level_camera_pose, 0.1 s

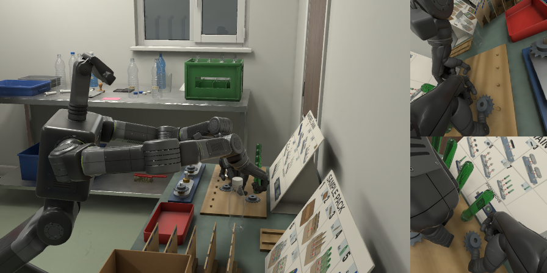R 171 597 1362, 0 100 0, 93 0 37, 26, tips 16 18 107, 16 75 108, 6 44 74, -10 41 66, -22 39 60. L 86 597 1460, 0 100 0, -37 0 93, 26, tips 16 -18 106, 16 -75 107, 7 -44 74, -10 -40 66, -21 -39 60. Base. Camera 1475, 0 27 96, 100 -1 0
R543649591500600500593500537026t500500500i500500500m500500500r500500500l500500500 L522649615500600500463500593026t500500500i500500500m500500500r500500500l500500500 B500500500

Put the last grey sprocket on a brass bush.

R543653591500600500593500537020t501505499i501494499m500500499 L522653615500600500463500593021t500496500i500505500
